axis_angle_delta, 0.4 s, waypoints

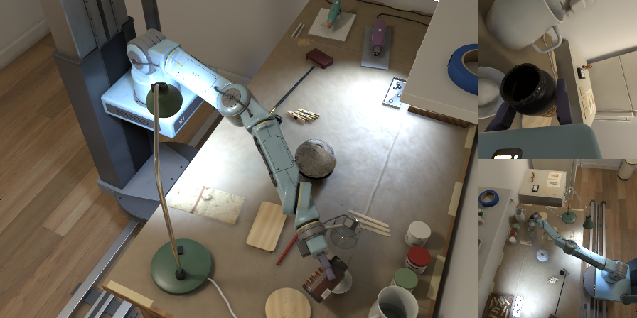R 846 -439 120, 72 -64 -28, 1 -39 92, 56. Base. Camera 908 -967 1100, -31 57 -76, 89 46 -2

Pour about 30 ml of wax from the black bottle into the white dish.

position: 0.3 0.5 0.2; rotation: -0.95 0.30 0.00 6.6; gripper: 5.0
base: 0.0 0.0 0.0
